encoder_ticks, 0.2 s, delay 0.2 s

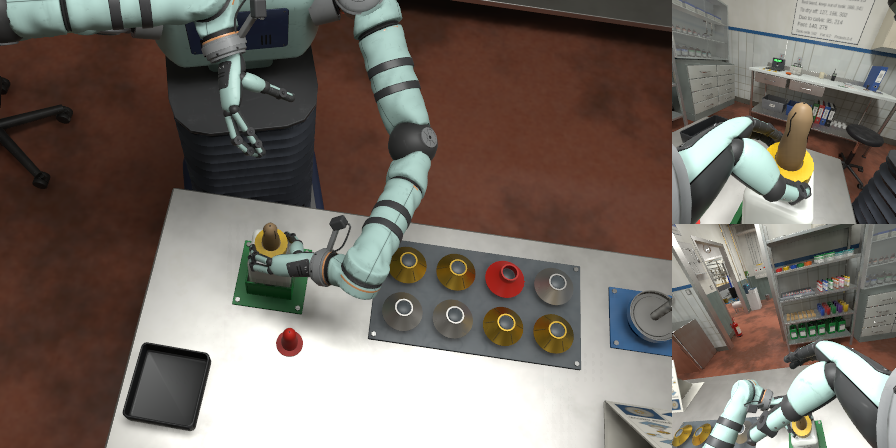R joints 139 56 -79 121 -129 93 -47, 427 32 1265, 40 71 -58, 81 -57 -12, 81, tips 13 -10 103, 18 89 104, 3 90 105. L joints 69 27 -39 60 152 -108 22, 490 13 969, -78 -27 -57, -33 95 0, 53, tips 13 -7 104, 18 -72 105, 3 -73 105. Torso joints 224. Camera 1024 -19 2186, -41 12 -90, 15 99 5
3631,2680,1153,3427,580,3102,1516,81,13,-10,103,18,89,104,3,90,105,2838,2359,1604,2733,3776,821,2301,53,13,-7,104,18,-72,105,3,-73,105,224

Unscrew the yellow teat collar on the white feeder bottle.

3630,2680,1153,3426,580,3102,1515,81,13,-10,103,18,89,104,3,90,105,2749,2425,1640,2914,3624,1030,2360,38,15,-41,97,17,-51,102,3,-61,103,224
